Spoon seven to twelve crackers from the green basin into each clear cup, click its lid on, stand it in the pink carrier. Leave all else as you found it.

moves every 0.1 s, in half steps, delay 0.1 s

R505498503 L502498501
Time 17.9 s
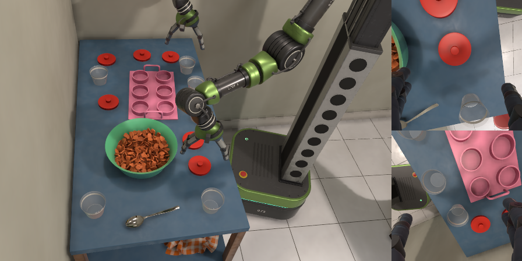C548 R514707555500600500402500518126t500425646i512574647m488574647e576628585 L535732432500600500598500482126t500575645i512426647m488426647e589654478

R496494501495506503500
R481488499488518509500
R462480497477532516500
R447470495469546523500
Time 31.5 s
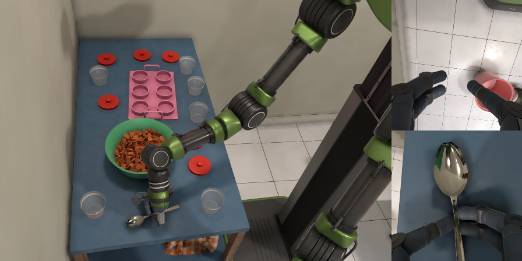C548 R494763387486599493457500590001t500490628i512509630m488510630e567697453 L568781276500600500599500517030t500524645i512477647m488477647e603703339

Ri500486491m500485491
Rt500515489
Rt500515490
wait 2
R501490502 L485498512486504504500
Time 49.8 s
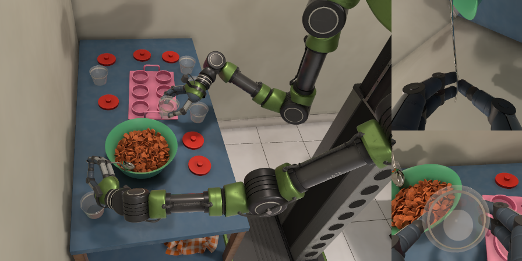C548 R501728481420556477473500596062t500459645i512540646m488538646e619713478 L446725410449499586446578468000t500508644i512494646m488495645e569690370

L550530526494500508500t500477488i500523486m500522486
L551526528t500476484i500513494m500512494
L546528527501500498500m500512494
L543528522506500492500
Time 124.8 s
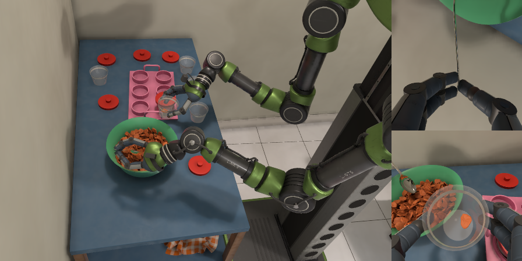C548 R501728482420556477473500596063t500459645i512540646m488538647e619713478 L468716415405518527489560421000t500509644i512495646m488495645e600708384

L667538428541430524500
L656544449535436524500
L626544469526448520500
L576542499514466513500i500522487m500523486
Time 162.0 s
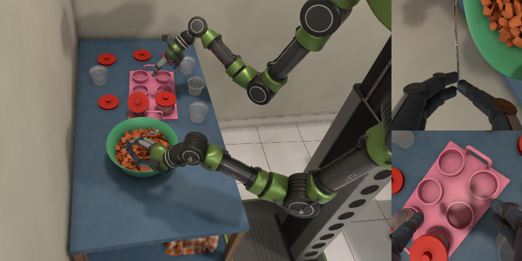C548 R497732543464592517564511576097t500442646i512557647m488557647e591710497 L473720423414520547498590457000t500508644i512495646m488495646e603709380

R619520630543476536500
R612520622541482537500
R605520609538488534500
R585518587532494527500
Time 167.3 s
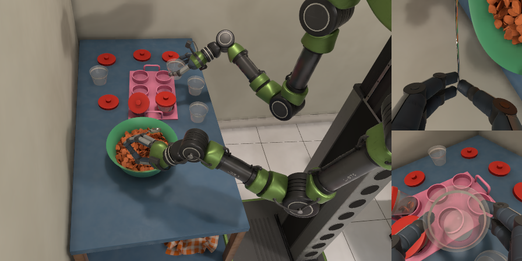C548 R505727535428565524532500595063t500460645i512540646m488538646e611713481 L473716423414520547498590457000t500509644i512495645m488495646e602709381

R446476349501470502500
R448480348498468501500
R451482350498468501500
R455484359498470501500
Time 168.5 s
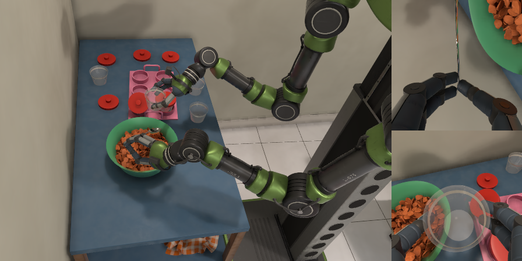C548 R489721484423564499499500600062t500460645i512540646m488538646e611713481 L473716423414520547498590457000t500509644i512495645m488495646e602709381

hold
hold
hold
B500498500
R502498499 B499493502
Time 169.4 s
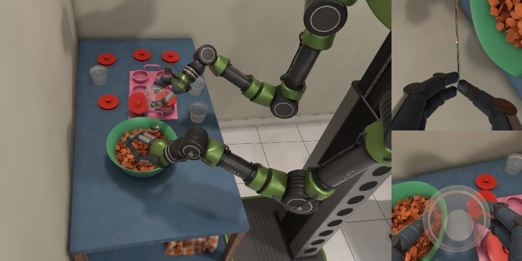C548 R488721489423564498497500600062t500460645i512540646m488538646e609713490 L473716428414520546498590457000t500509644i512495645m488495646e602709389

B494453510
B493447511
B493441513
B492437514
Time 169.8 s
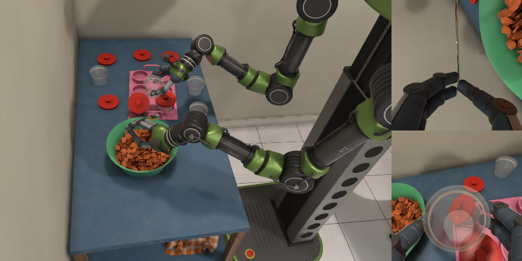C548 R486721503424564496495500600062t500460645i512540646m488538646e607713505 L472716441412520544499590457000t500509644i512495645m488495646e603709404

B491433515
B491431515
B491430515
B491430515
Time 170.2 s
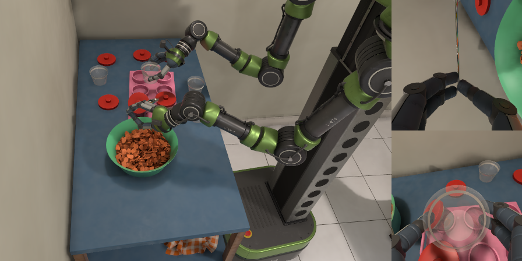C548 R481721524424564492490500600062t500460645i512540646m488538646e603713531 L470716462411520540501590457000t500509644i512495645m488495646e602709430

B491430516
B492432515
B492435514
B492439513
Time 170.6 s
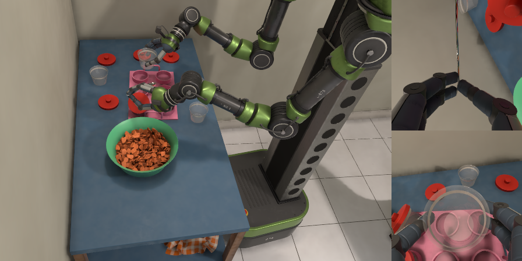C548 R476721547424564489486500599062t500460645i512540646m488538646e596713559 L467716484409520536503590457000t500509644i512495645m488495646e601709458

B492443513
B493449511
B494456510
B495463508
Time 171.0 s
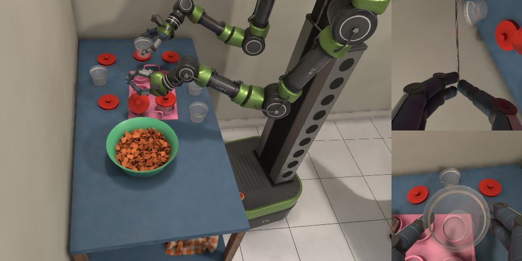C548 R470721565425564486482500598062t500460645i512540646m488538646e591713581 L464716502408520533505590457000t500509644i512495645m488495646e599709481

B496471507
B497479505
B498488503
hold
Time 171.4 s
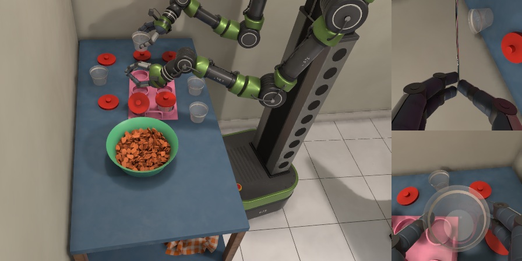C548 R467721575425564485480500598062t500460645i512540646m488538646e587713593 L462716511407520531506590457000t500509644i512495645m488495646e597709493

hold
hold
hold
hold
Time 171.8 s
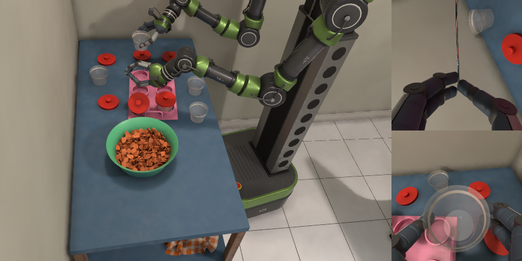C548 R467721575425564485480500598062t500460645i512540646m488538646e587713594 L463716511407520531506590458000t500509644i512495645m488495646e597709494

R505500480500494500500 L509494479495496503500
R508500452500484500500 L518490450491492506500
R513500416500472500500 L532482409484486510500
R516500388500464500500 L543476379479480514500
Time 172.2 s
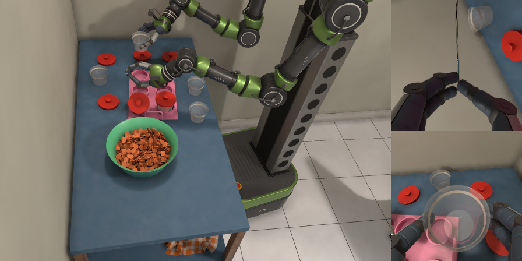C548 R467722572426564482477500597062t500460645i512540646m488538646e587713594 L463715509406520528505589455000t500509644i512495645m488495646e599709493

R521500364500458500500 L552472356473474515500
R523502351500454500500 L557470347471470516500
R526502345500450500500 L560468342471468514500
R526502345498450501500 L562468341472468511500
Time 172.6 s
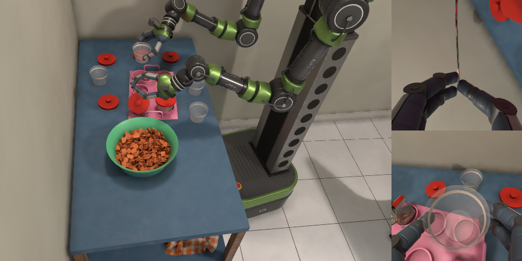C548 R471722551431565466456500590062t500460645i512540646m488538646e583713594 L471711487402515514505583444000t500509644i512495645m488495646e608712490

R528504344498450501500 L564466343471466509500
R528506344496452501500 L567468344471466509500
R529508342495454503500 L574470346473464509500
R528510346493456504500 L578474347475464507500
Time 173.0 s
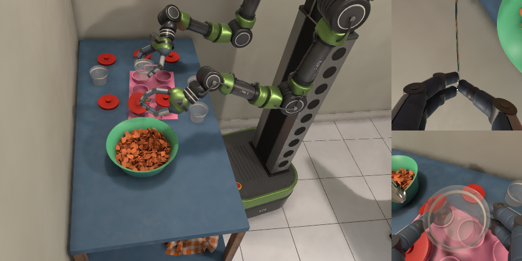C548 R475723524443564448432500574062t500460645i512540646m488538646e574712590 L482706460401510493512573432000t500509644i512495645m488495646e617713489

R527514357491460506500 L585476352479464507500
R525520374489466507500 L591482357481464507500
R521520399489474507500 L593488366486466508500
R516518428491482506500 L589494382489468505500
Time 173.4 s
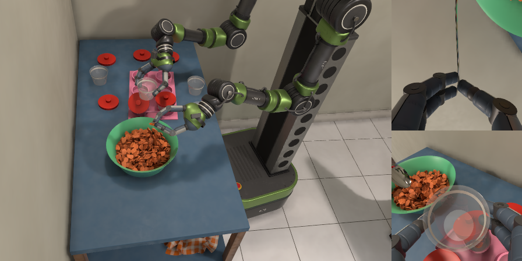C548 R480725499456560433417500556062t500460645i512540646m488538646e566710583 L496702434404504472524564427000t500509644i512495645m488495646e623713490

R510510460 L575498406491476504500
L555500434492482502500
R501500498498498501500 L534500462
L516500483498494501500
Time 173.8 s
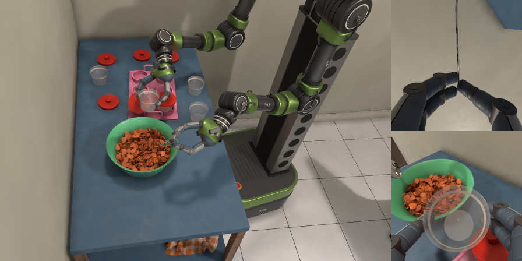C548 R482728489460556428413500549062t500460645i512540646m488538646e564709581 L509701416409500458533560427000t500509644i512495645m488495646e628713491

R501498502
hold
L501498502
hold
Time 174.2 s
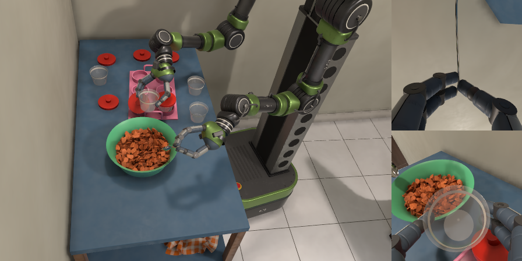C548 R482728489460556427412500548062t500460645i512540646m488538646e564709580 L511702414410499456535559428000t500509644i512495645m488495646e628713492

hold
hold
L501498502i500523486m500523486
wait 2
L507536496512500505500
L513574488524500512500
L520618482536500518500
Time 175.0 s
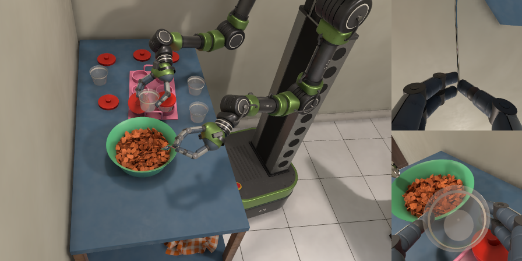C548 R482728489460556427413500548062t500460645i512540646m488538646e564709580 L511704414410500456534562429000t500509644i512495645m488495645e628713492

L521632484538500519500
L512614499528500513500
L499584519
L485552539499500498500
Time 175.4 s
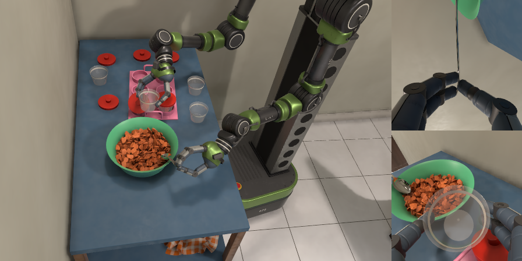C548 R482728489460556428413500548062t500460645i512540646m488538646e564709580 L514725412410499456527577443000t500509644i512495645m488495645e631713494

L478536551491500496500
L477530554493500496500
L478530551499500498500
L481530546509500502500
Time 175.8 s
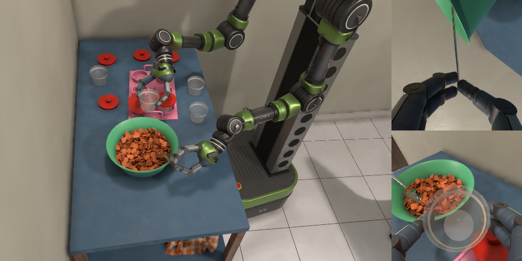C548 R482728489460556427413500548062t500460645i512540646m488538646e564709580 L510732419410499456529575441000t500509644i512494646m488495645e632713494

L483530539514500507500
L489524528521500509500
L494518516524502512500
L500508506528502513500
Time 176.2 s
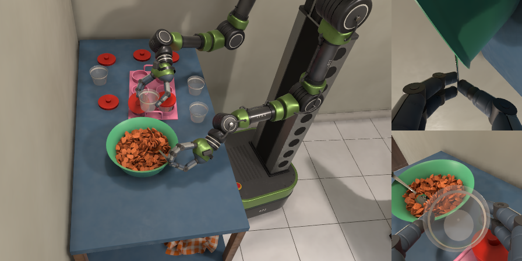C548 R482728489460556427413500548062t500460645i512540646m488538646e564709580 L507736425411500455526581448000t500508644i512494646m488495645e632713493

L505504497531502515500
L508500490535500516500
L509498485538500517500
L506494482538502517500
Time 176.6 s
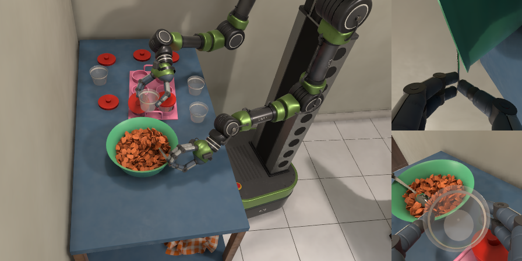C548 R482728489460556427413500548062t500460645i512540646m488538646e564709580 L508738424410500456518591464000t500509644i512495645m488495645e632713493

L499484482533508516500
L484456477520520507500
L465434476510532497500
L441432478502546485500
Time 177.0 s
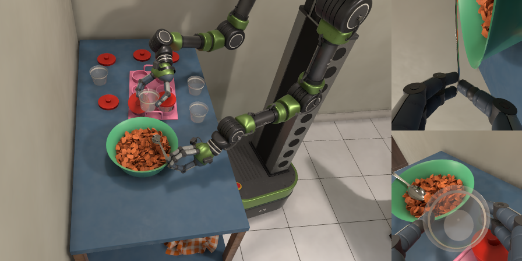C548 R482728489460556427413500548062t500460645i512540646m488538646e564709580 L507734421408500461509597479000t500509644i512495645m488495645e630713493

L428450484500556477500
L430470491502554475500
L444484498500544477500
L466490503500526485500
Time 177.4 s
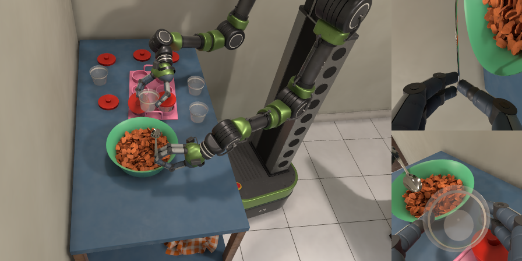C548 R482728489460556428413500548062t500460645i512540646m488538646e564709580 L495727419401512490514596476000t500509644i512495645m488495645e617713483

hold
hold
hold
hold
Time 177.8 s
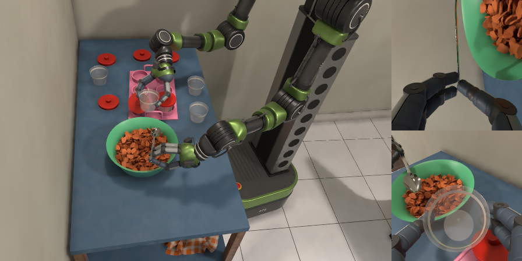C548 R482728489460556427413500548062t500460645i512540646m488538646e564709581 L492726419401517497517595475000t500509644i512495645m488495645e611711478

hold
L494482493486498493500
L485460483470496487500
L473432474449494480500
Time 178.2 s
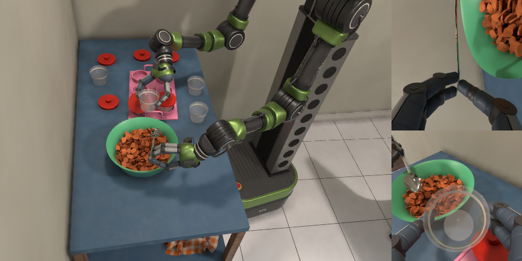C548 R482728489460556428413500548062t500460645i512540646m488538646e564709581 L491725418402519496519594472000t500509644i512495645m488495645e611711478

L461418471435490473500
L454418473428486471500
L455444477433484474500
L475514474469482483500
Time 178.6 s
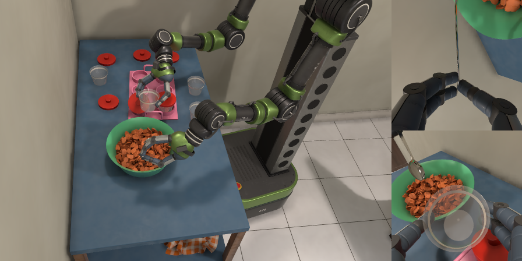C548 R482728489460556428413500548062t500460645i512540646m488538646e564709581 L485713413406530482534574442000t500509644i512495645m488495645e603709476

L499582471505480497500
L514610482524482504500
L513598501520488505500
L499566527507496502500
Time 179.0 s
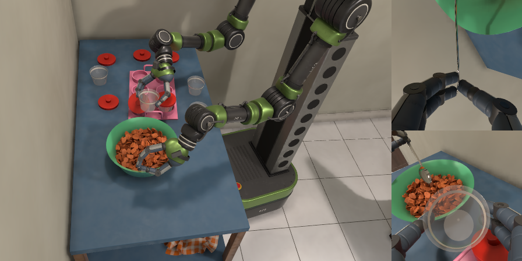C548 R482728489460556427413500548062t500460645i512540646m488538646e564709581 L483724409410533472543572445000t500509644i512495645m488495645e600708476

L488544549494502500500
L481526561489506497500
L480520565487506497500
L481516563
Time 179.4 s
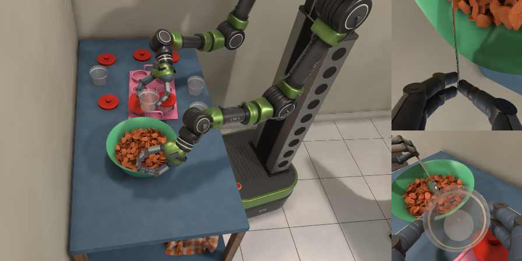C548 R482728489460556427413500548062t500460645i512540646m488538646e564709581 L481732416410532472543571444000t500509644i512495646m488495645e602709478

L486516557498500499500
L495514543511496501500
L505512526520492505500
L511506512527490508500
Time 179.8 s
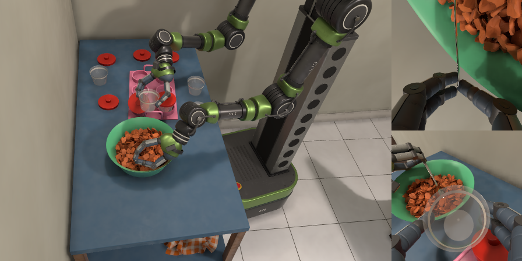C548 R482728489460556427413500548062t500460645i512540646m488538646e564709581 L479735425410533472543571444000t500509644i512495645m488495645e602710481

L515496500529490507500
L517486494529490507500
L518480489529490507500
L520478489529490509500t500475486i500521487
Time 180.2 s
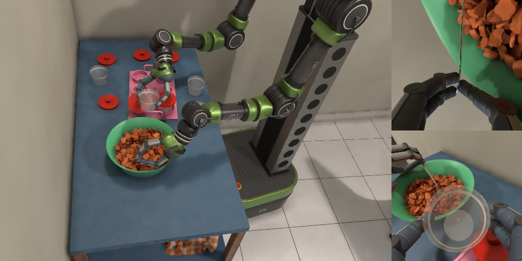C548 R482728489460556427413500548062t500460645i512540646m488538646e564709581 L481735425410533472543581459000t500509644i512496645m488494645e603710481

L524474488529490509500
L529472484529496509500
L535468485527504509500
L539472482521518515500
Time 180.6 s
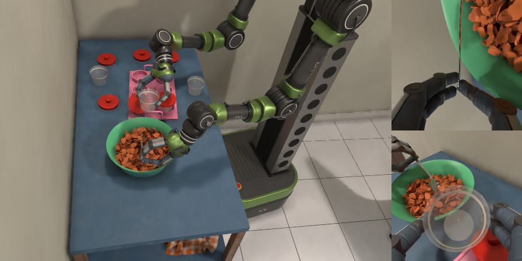C548 R482728489460556427413500548062t500460645i512540646m488538646e564709581 L485731422409533474540588475000t500509644i512496645m488494645e605710480

L539476482514528523500
L531482484505532528500
L524486488499530527500
L515492494497520519500
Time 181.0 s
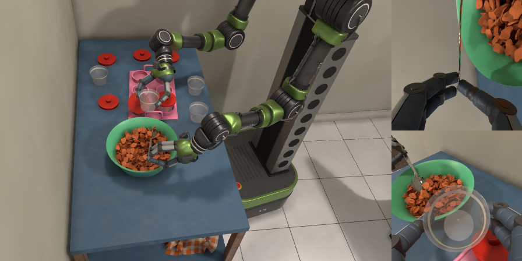C548 R482728489460556427412500548062t500460645i512540646m488538646e564709581 L491727420403521492523595476000t500509644i512496645m488494645e610711479

hold
hold
hold
hold
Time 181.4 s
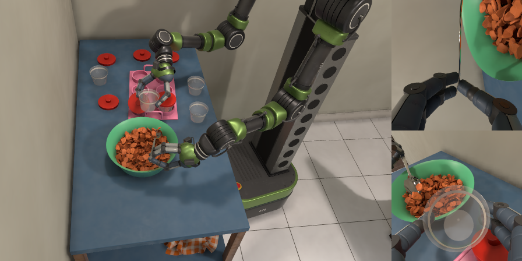C548 R482728489460556427413500548062t500460645i512540646m488538646e564709581 L492726419401517496517595475000t500509644i512496645m488494645e611711479

hold
hold
hold
L493478498501498498500
R501498498 L483456492503498497500
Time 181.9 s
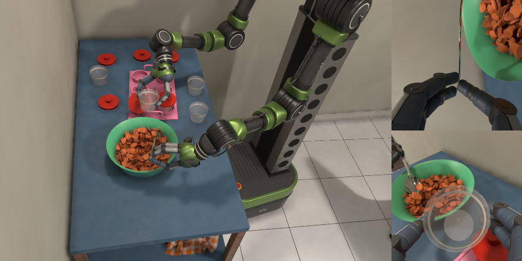C548 R482728489460556427413500548062t500460645i512540646m488538646e564709581 L492726419401517496517595475000t500509644i512496645m488494645e611711479

R500500477 L472426487507498494500
R498502451 L465410484508498492500
R496502422 L461400494506496490500
R497502408 L461402508501498489500
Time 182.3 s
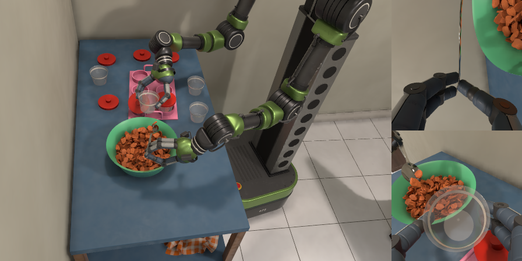C548 R482728486460556427413500548062t500460645i512540646m488538646e563709579 L488717417402520495520595478000t500509644i512496645m488494645e606710475

R497502410 L470420543492500492500
R499500426 L480440573481504497500
R501500456 L484456589463510499500
R501498481 L481458587447516501500
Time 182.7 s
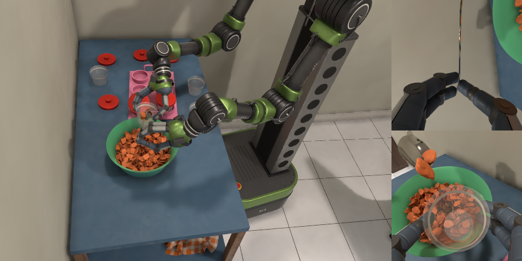C548 R481729471460556428413500548062t500460645i512540646m488538646e558705572 L482703422403525494525593475000t500509644i512496645m488494645e598707473

R501498498 L478456584432520501500
L477454585424520501500
L476452591419522500500i500521488m500524486
L478450599415522499500
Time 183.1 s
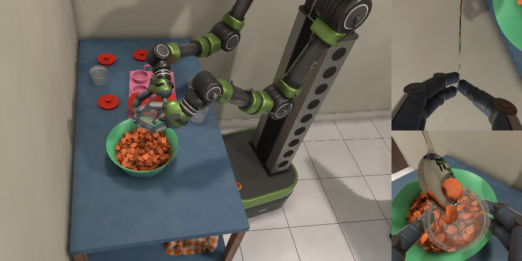C548 R482729468460556427413500548062t500460645i512540646m488538646e557705570 L478695438403523495521575437000t500509644i512496645m488494645e600709481

L483450608413524500500
L487458615414522502500
L493468616418522501500
L495478609424520501500
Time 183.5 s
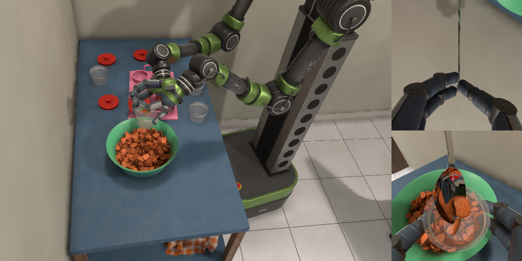C548 R481729468460556427413500548062t500460645i512540646m488538646e557705570 L474688453403522497512540409000t500509644i512495645m488494645e601710486

L498488589438518502500
L501494566455514501500
Rt500510499 L502498539473508501500
L502496514490502501500
